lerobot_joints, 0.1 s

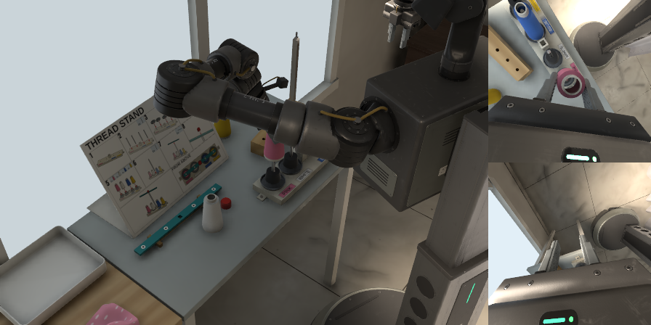R joints 120 37 -127 96 -69 21 -135, 549 -340 254, 0 0 -100, -99 -17 0, 38. L joints 107 50 -111 124 -58 21 -128, 404 222 216, -18 -38 -91, -90 43 0, 46. Torso joints 733. Camera -676 965 1309, 63 -38 -68, -51 -86 0
{"right_j1.pos": 119.8, "right_j2.pos": 37.3, "right_j3.pos": -127.2, "right_j4.pos": 96.3, "right_j5.pos": -69.4, "right_j6.pos": 21.1, "right_j7.pos": -134.6, "right_grip.pos": 35, "left_j1.pos": 107.1, "left_j2.pos": 49.7, "left_j3.pos": -111.3, "left_j4.pos": 124.1, "left_j5.pos": -57.7, "left_j6.pos": 21.0, "left_j7.pos": -128.3, "left_grip.pos": 42, "t1.pos": 732.9}

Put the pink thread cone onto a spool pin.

{"right_j1.pos": 120.0, "right_j2.pos": 37.3, "right_j3.pos": -127.2, "right_j4.pos": 96.3, "right_j5.pos": -69.6, "right_j6.pos": 21.2, "right_j7.pos": -134.7, "right_grip.pos": 35, "left_j1.pos": 103.8, "left_j2.pos": 49.0, "left_j3.pos": -113.9, "left_j4.pos": 122.9, "left_j5.pos": -55.1, "left_j6.pos": 17.3, "left_j7.pos": -130.5, "left_grip.pos": 34, "t1.pos": 731.0}
